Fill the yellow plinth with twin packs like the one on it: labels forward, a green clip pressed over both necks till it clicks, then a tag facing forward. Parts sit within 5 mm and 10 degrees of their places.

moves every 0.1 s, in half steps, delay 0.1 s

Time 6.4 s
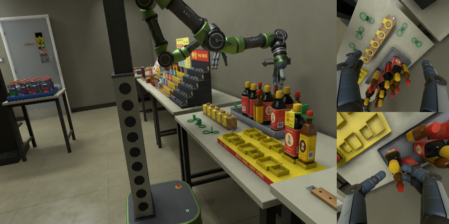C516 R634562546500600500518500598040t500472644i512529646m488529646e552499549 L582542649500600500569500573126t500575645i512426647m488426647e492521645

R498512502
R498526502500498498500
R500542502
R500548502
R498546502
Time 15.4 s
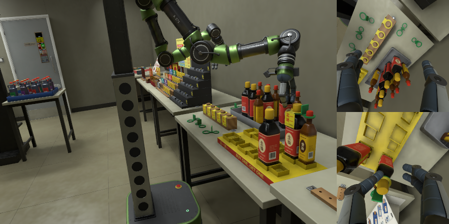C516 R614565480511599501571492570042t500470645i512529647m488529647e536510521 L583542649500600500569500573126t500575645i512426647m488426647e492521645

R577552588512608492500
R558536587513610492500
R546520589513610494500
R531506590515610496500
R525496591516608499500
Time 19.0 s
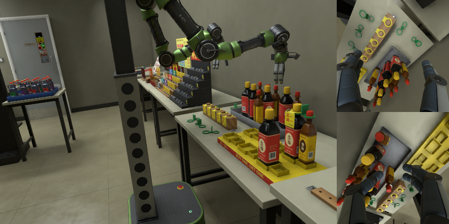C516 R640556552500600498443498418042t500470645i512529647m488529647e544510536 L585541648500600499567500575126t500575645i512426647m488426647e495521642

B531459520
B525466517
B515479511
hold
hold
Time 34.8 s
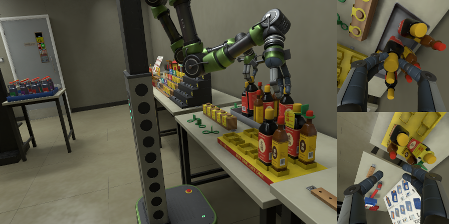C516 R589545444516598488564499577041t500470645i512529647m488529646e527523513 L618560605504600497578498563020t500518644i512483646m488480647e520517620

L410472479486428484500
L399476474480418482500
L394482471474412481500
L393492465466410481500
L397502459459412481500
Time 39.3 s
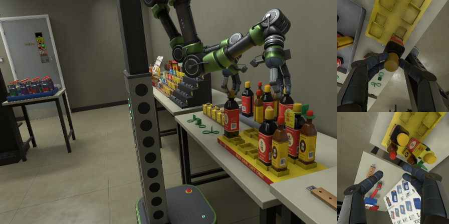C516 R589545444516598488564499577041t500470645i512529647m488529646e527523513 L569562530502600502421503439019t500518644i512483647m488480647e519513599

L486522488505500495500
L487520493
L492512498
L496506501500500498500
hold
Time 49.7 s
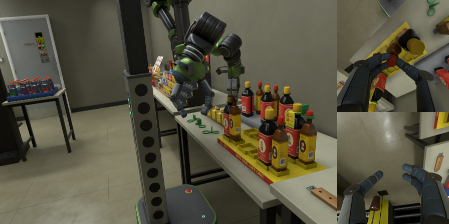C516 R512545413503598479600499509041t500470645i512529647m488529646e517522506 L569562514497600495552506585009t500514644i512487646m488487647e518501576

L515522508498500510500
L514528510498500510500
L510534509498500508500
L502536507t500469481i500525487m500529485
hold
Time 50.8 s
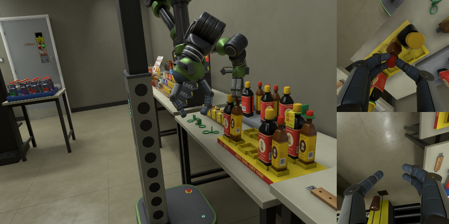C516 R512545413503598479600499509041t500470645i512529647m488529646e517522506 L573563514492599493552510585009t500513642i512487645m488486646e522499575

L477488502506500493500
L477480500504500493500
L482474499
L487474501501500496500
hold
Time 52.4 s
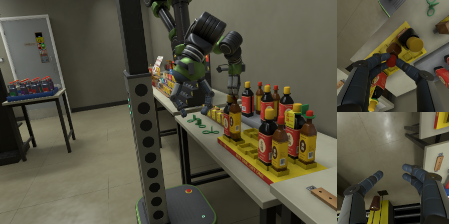C516 R512544413503598479600499509041t500470645i512529647m488529646e517522506 L570560514497600495552506585009t500513643i512487645m488486647e518501576

L506502500
L506504500
L504504501
L502506500
L500512502
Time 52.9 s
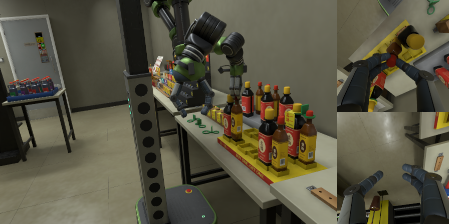C516 R512545413503598479600499509041t500470645i512529647m488529646e517522506 L571561513497600496551505586009t500513643i512487645m488486647e519499575

L500516502498500500500
L498520508496500501500
L498522514494500500500
L496528516494500500500
L496534516
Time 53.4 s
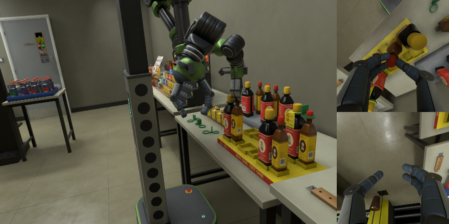C516 R512544413503598479600499509041t500470645i512529647m488529646e517522506 L572563513497600493551508585009t500512642i512487645m488486647e520500576

L495534513
hold
hold
hold
hold
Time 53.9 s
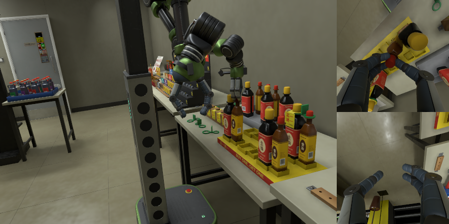C516 R512545413503598479600499509041t500470645i512529647m488529646e517522506 L572564513497600490551510585008t500511641i512486645m488485647e519501577

L494532515
L494526515
L495518511
L494506509508500502500
L495492503
L496482501508500500500
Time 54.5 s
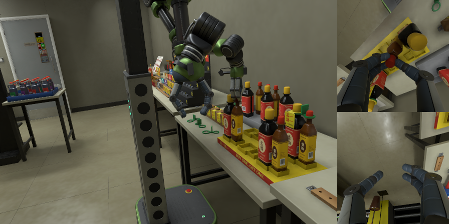C516 R512545413503598479600499509041t500470645i512529647m488529646e517522506 L572564514497600491551509585009t500511641i512486645m488485647e519501577

L496474499506500500500
L497470497
hold
L494488500502500500500
hold
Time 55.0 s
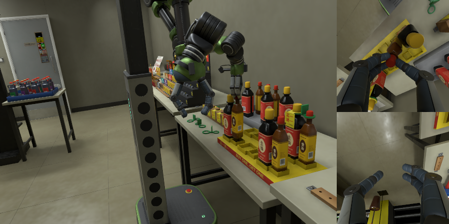C516 R512544413503598479600499509041t500470645i512529647m488529646e517523506 L572560513497600495551506586009t500512642i512486646m488485647e519500575

hold
hold
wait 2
L498498501500502500500
L498500500500504500500
L497502497500506500500
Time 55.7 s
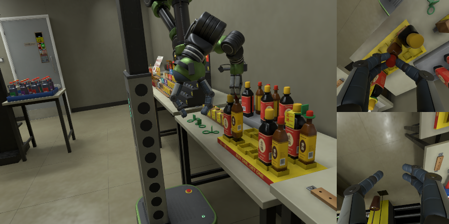C516 R512544413503598479600499509041t500470645i512529647m488529646e517522506 L571560513497600495551506586009t500512642i512486646m488485647e519500575

L497504495502508500500
L495504495502508500500
L497504495500508500500
L497504495500508500500
L497504497
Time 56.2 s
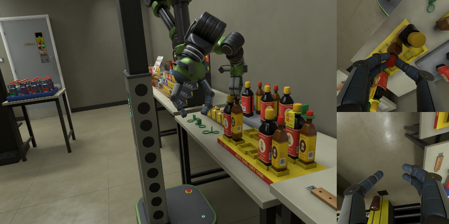C516 R512545413503598479600499509041t500470645i512529647m488529646e517522506 L571561512496600496556506583009t500512642i512486646m488485647e519499574

L496506499
L498510501
L499514504498502500500
L500518508496500499500
L500518516492500500500
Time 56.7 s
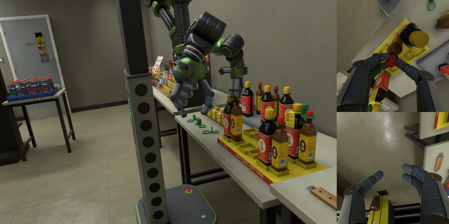C516 R512545413503598479600499509041t500470645i512529647m488529646e517522506 L571563511496600496558506581009t500512642i512486646m488485647e519499574

L501520527487500501500
L499528529489500503500
L496534524
L496536517498500501500
hold
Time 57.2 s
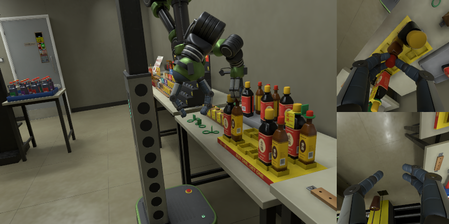C516 R512544413503598479600499509041t500470645i512529647m488529646e517522506 L572564514496599488558512581008t500511641i512486645m488485647e518503579

Lt500473485
hold
hold
hold
L493524511506500501500
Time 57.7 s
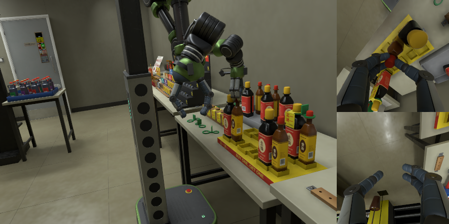C516 R512545413503598479600499509041t500470645i512529647m488529646e517522506 L572564513496599487558513580008t500510641i512485645m488484647e518503580

L492514506508500502500
L492500498512500501500
L493488494513500499500
L492478490513500499500
L493472488511500499500
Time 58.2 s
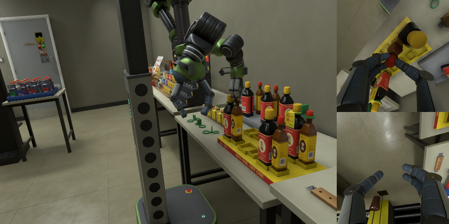C516 R512545413503598479600499509041t500470645i512529647m488529646e517523506 L572563513495600492558509581009t500512642i512486646m488485647e519502577

L494474490t500471483i500526487m500530485
hold
hold
hold
hold
hold
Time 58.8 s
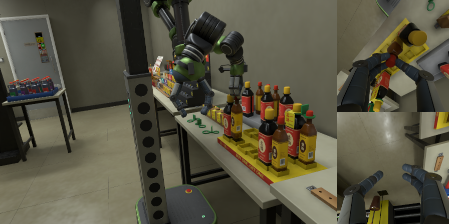C516 R512544413503598479600499509041t500470645i512529647m488529646e517522506 L571560511496600495558506581009t500512642i512486646m488485647e519499574

hold
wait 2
L499498506498502500500
L499500510494502499500
L502502517488506499500
L500504523484508498500
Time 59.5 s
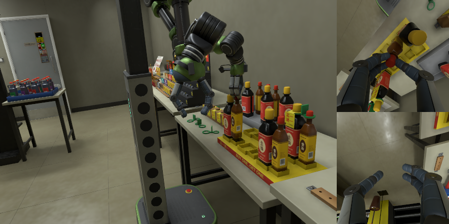C516 R512545413503598479600499509041t500470645i512529647m488529646e517522506 L571560512496600495559507581009t500512642i512486646m488485647e519500575

L500502523484510498500
L499502518488508499500
L499500512
L499498506496502499500
hold
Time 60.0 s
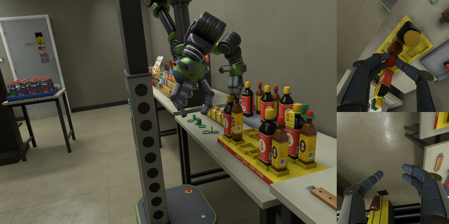C516 R512544413503598479600499509041t500470645i512529647m488529646e517522506 L572561515496599486563514577009t500512642i512486646m488485647e517506583

hold
hold
hold
L497502503
L497508503
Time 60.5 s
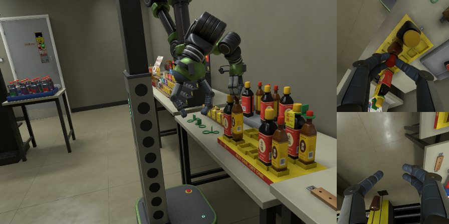C516 R512545413503598479600499509041t500470645i512529647m488529646e517522506 L572561515496599485563514576009t500512642i512486646m488485647e516506583

L496514501
L496518501
L498518501
L498514501
hold
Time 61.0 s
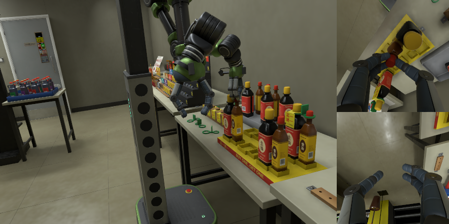C516 R512545413503598479600499509041t500470645i512529647m488529646e517522506 L572564515496599485563514576009t500512642i512486646m488485647e516506583

L497504503t500470482
hold
hold
hold
L498504501
L498508501
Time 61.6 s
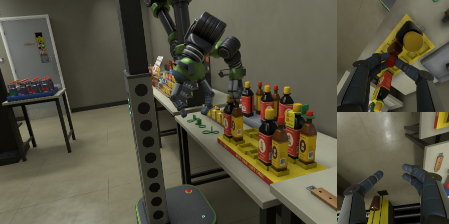C516 R512545413503598479600499509041t500470645i512529647m488529646e517522506 L572565515496599485563514577009t500511642i512486646m488485647e516506583

L498514501
L498514501
L498510501
hold
hold
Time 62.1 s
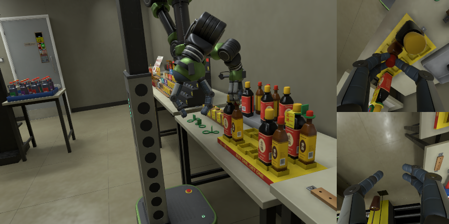C516 R512545413503598479600499509041t500470645i512529647m488529646e517522506 L572568515496599485563514576009t500511642i512486646m488485647e516506583

L498502501
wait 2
Lt500484492i500514495m500516494
L497498503t500501500i500501500m500501500
L497486503t500501500i500499500m500499500
L497472503t500502500i500498500m500498500
L501456504t500502500i500496500m500497500
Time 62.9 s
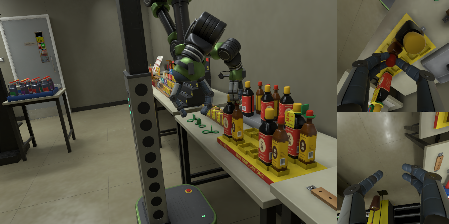C516 R512545413503598479600499509041t500470645i512529647m488529646e517522506 L572567515496599485563514577013t500514643i512484647m488483648e516506583

L504448509t500509501i500491500m500491499
L508454517t500514502i500488500m500488499
L514464524500502500500t500512502m500491499
L519474530
L522482535502502500500t500503501
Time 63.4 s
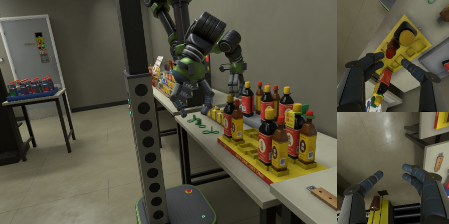C516 R512545413503598479600499509041t500470645i512529647m488529646e517522506 L574559517496599485563514576038t500527645i512472647m488472647e517507584

L522488536t500502501
L522490536
L522490536
L524492537502502499500
L524492537
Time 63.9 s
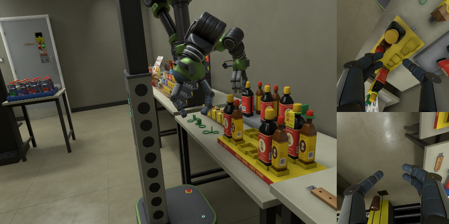C516 R512545413503598479600499509041t500470645i512529647m488529646e517522506 L579557524496599486564514576042t500530646i512471647m488471646e518508587

L524494537
L524494537
L524494537
L524494537
L527494542502502499500
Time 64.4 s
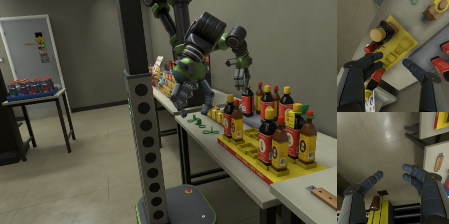C516 R512545413503598479600499509041t500470645i512529647m488529646e517522506 L584555531496599487564513576042t500530646i512471647m488471646e519509590

L533494550
L543492565504502499500
L562490588504502499500
L579488611504504499500
L593488631505504497500
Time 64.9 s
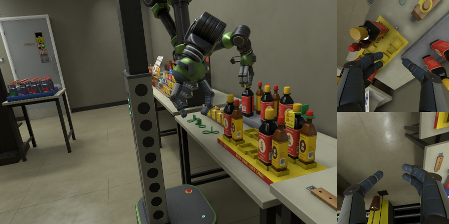C516 R512545413503598479600499509041t500470645i512529647m488529646e517522506 L594554543496599489565511575042t500530646i512471647m488471646e522510594

L598486642505504497500
L601486647507504498500
L603486648507504498500
L605486648507506498500
L605484648507506498500
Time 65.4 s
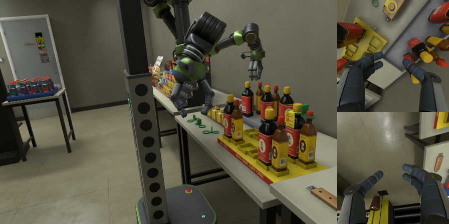C516 R512545413503598479600499509041t500470645i512529647m488529646e517522506 L615552570497600492568508573042t500530646i512471647m488471646e530509603

L603486648507506498500
L603484646507504498500
L598486642507504498500
L590486632505504497500
L570488605505504497500
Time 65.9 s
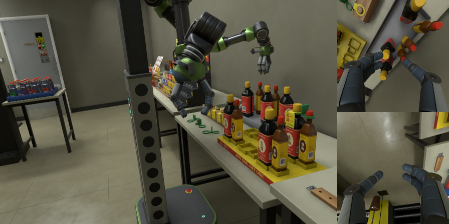C516 R512545413503598479600499509041t500470645i512529647m488529646e517522506 L637549598497600497570504571042t500530646i512471647m488471646e543503611

L551490575
L527494542
L511496521
hold
hold
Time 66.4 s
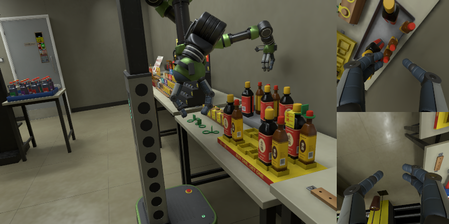C516 R512545413503598479600499509041t500470645i512529647m488529646e517522506 L647548609498600498572502570042t500530646i512471647m488471646e550498616

hold
R498500501 L496500501
R498508501e500510498 L496510501e500510498
R498526501e500526498 L496526501e500526498
R498544501e500544500 L496544501e500542498
R498558501e500554502 L498558501e500552498
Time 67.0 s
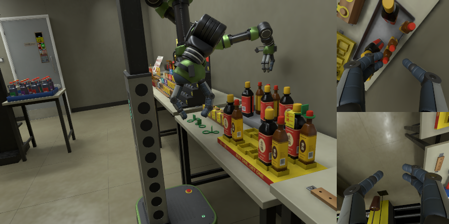C516 R512547413503598479600499509041t500470645i512529647m488529646e517524506 L646551610498600498571502570042t500530646i512471647m488471646e550499616

R498562501e500558502 L498562501e500556498
R498558501e500558500 L498558501e502556499
R498544501e501552496 L498542501e502552499
hold
hold
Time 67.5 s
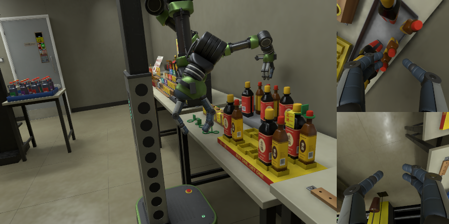C516 R512558413503598479600499509041t500470645i512529647m488529646e517535506 L646562609498600498571502570042t500530646i512471647m488471646e550510616

hold
L498500501
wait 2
L498514501t500498500i500502500m500501500
L496528499500498498500t500495500i500505500m500505500
L496544499t500495500
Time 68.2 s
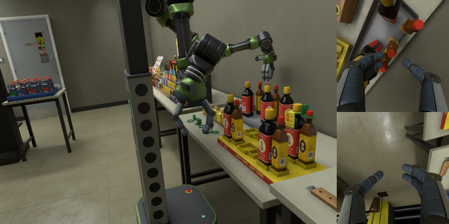C516 R512559413503598479600499509041t500470645i512529647m488529646e517537506 L647563609499600498572502570041t500530646i512471647m488471646e550512616

L496550499t500495500i500505500m500505500
L496548501t500495500i500505500m500505500
L498540501t500495500i500505500m500505500
Lt500495500i500505500m500505500
Lt500495500i500505500m500505500
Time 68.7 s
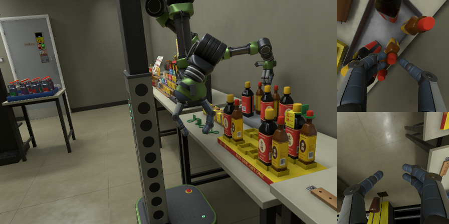C516 R512559413503598479600499509041t500470645i512529647m488529646e517537506 L646572609499600499571502570026t500522646i512479647m488478646e550513616

L498502501t500495500i500505500m500505500
Lt500495500i500505500m500505500
Lt500495500i500505500m500505500
Lt500494498i500504499m500504499
Lt500481491i500514494m500514494
Lt500470482i500524488m500524488
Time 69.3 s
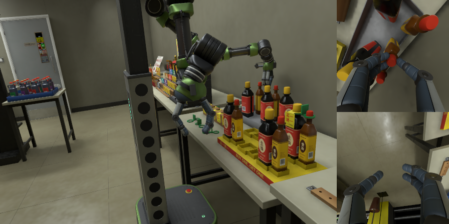C516 R512559413503598479600499509041t500470645i512529647m488529646e517537506 L646573609499600499571501571014t500515646i512485647m488484647e550513616

L498490501t500468479i500527486m500527486
L498478501t500468480i500527486m500527486
L498460501
L496448501t500470481m500528486
L492444500502502500500
